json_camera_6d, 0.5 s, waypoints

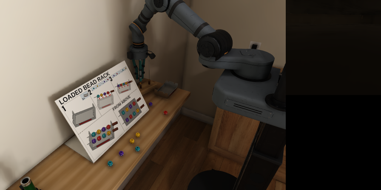R -17 -104 1238, 3 82 57, -18 -56 81, 19. Base. Camera 724, -2 -82 -57
{"arm": {"position": [-0.017, -0.104, 1.238], "rotation": [-0.984, 0.127, -0.126, -0.176, -0.560, 0.810], "gripper": 0.019}, "base": [0.000, 0.000, 0.000]}

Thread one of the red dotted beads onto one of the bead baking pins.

{"arm": {"position": [-0.017, -0.090, 1.248], "rotation": [-0.984, 0.127, -0.126, -0.176, -0.560, 0.810], "gripper": 0.036}, "base": [0.000, 0.000, 0.000]}
